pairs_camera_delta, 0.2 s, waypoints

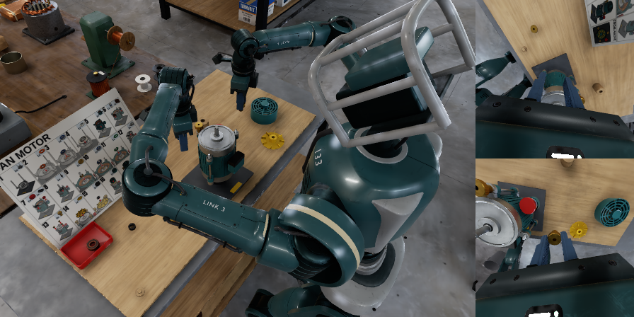R 12 -176 1106, -3 65 76, 24 -73 63, 24. L -155 -48 980, -3 64 76, -31 -73 60, 35. Base. Camera 979, 3 -65 -76

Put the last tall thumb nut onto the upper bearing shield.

R: position x=-15 y=+45 z=-59 rotation rx=+0.6 ry=-9.0 rz=-10.6 grip=-24 | L: position x=-26 y=+96 z=+4 rotation rx=+1.0 ry=-22.5 rz=-26.5 | base forward=+1 left=+0 turn_left=+0.0
